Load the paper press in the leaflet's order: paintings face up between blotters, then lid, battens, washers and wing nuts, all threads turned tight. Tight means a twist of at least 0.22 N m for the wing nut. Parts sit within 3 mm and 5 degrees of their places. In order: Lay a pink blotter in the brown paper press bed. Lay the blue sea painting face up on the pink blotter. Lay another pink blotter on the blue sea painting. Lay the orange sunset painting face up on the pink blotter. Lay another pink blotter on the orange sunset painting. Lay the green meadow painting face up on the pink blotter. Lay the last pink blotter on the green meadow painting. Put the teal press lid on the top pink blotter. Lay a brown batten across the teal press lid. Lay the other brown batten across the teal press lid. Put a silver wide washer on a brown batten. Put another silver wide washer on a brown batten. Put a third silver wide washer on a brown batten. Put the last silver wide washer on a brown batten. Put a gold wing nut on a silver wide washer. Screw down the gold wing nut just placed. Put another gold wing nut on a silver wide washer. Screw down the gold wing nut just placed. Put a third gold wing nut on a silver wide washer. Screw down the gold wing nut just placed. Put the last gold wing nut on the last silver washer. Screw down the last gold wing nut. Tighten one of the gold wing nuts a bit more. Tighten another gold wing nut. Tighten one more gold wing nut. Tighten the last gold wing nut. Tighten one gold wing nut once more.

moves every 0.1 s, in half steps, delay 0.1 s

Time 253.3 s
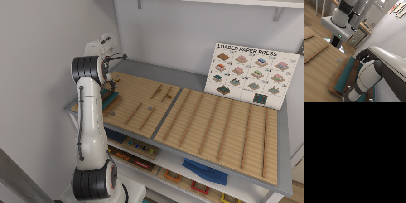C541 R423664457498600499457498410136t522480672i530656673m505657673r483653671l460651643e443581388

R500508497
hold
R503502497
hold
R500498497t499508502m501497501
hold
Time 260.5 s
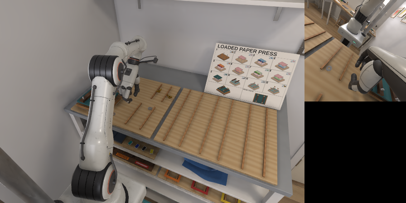C541 R465668452498600499457498410015t525540654i525592656m509562605r486557594l469555585e459580386

R539514496
R539514493
R539514493
R537514494
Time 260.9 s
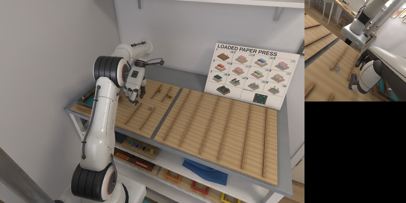C541 R473672451498600498457497410015t525540654i525592656m509562605r486557594l469555585e462582387

R534512494
R532510494
R527510495
R523510496
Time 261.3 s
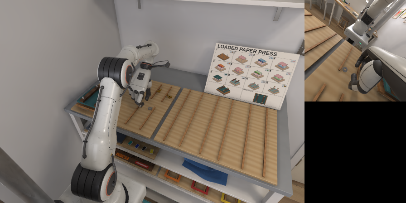C541 R481675451498600498457498410015t525540654i525592656m509562605r486557594l469555585e465583387

R519508494500500497500
R517504496
R513502497
R510502496
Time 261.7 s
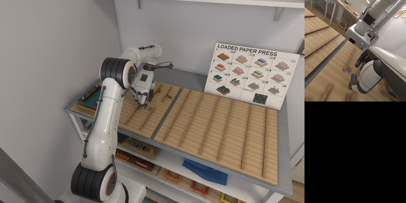C541 R485676450499600498457498410015t525540654i525592656m509562605r486557594l469555585e467584388

hold
hold
R500498497
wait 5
R504506489
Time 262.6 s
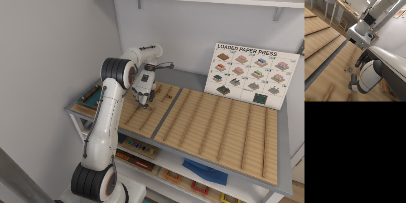C541 R486677450499600498457498410015t525540654i525592656m509562605r486557594l469555585e468585388

R507512481
R508516482
R505516488
R503516492
